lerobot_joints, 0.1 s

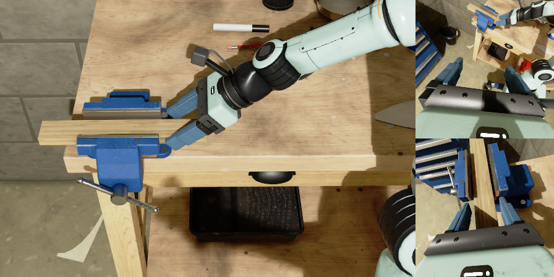R joints -4 -17 -37 128 52 15 87, 321 -405 113, 77 1 -64, 1 -100 0, 64. L joints -40 -17 -19 105 20 64 118, 272 70 308, 20 -77 -61, -95 -30 7, 94. Torso joints 286. Camera 264 297 864, 0 -67 -75, -100 1 0
{"right_j1.pos": -3.7, "right_j2.pos": -17.0, "right_j3.pos": -36.8, "right_j4.pos": 127.6, "right_j5.pos": 51.7, "right_j6.pos": 15.5, "right_j7.pos": 86.7, "right_grip.pos": 68, "left_j1.pos": -40.3, "left_j2.pos": -16.9, "left_j3.pos": -19.1, "left_j4.pos": 104.9, "left_j5.pos": 19.8, "left_j6.pos": 63.9, "left_j7.pos": 118.5, "left_grip.pos": 100, "t1.pos": 285.5}

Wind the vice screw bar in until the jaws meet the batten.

{"right_j1.pos": 6.3, "right_j2.pos": -19.2, "right_j3.pos": -27.2, "right_j4.pos": 126.3, "right_j5.pos": 43.7, "right_j6.pos": 19.3, "right_j7.pos": 96.4, "right_grip.pos": 68, "left_j1.pos": -40.3, "left_j2.pos": -17.0, "left_j3.pos": -19.1, "left_j4.pos": 104.9, "left_j5.pos": 19.8, "left_j6.pos": 63.9, "left_j7.pos": 118.5, "left_grip.pos": 100, "t1.pos": 285.5}
